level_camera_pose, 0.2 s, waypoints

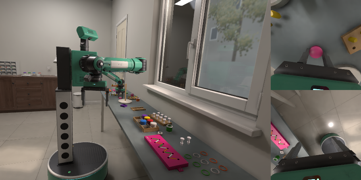R -199 231 768, 1 100 0, -100 1 -4, 110. L -170 479 1924, 1 100 0, 91 -1 -42, 46. Base. Camera 494, 1 19 98, 100 -6 0
R450558442501600500400501496110 L457620731501600500591499458046 B500500500

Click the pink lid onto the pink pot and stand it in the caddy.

L460602736501600499590499457034 B500501500
